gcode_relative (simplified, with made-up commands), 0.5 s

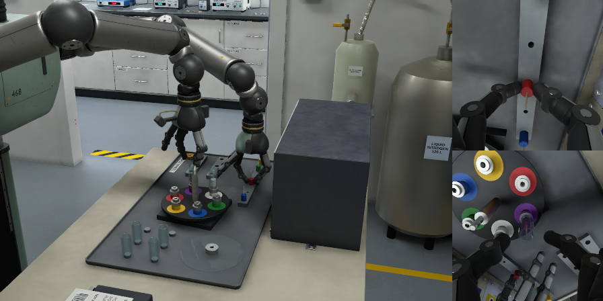R 560 64 136, -1 0 -100, -83 55 1, 38, tips 0 -30 145, 23 91 138, 0 27 146, -23 92 138. L 694 191 36, 0 0 -100, 100 5 0, 10, tips 0 14 145, 23 -99 132, 0 -13 146, -23 -98 133. Base. Camera 1036 -1081 670, -29 88 -38, 95 31 0

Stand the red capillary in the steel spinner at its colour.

T1 G91 G1 X-14.1 Y-90.9 Z12.2 A0.0 B-0.2 C0.1 S39.9
T1 M100 (thumb) 0.0 0.9 0.1
T1 M100 (index) 0.0 5.9 -5.3
T1 M100 (ring) 0.0 6.4 -6.0
T2 G91 G1 X-25.6 Y-27.6 Z60.4 A-0.1 B0.0 C-6.1 S0.0
T2 M100 (index) 0.0 9.3 6.2
T2 M100 (ring) 0.0 5.9 4.1
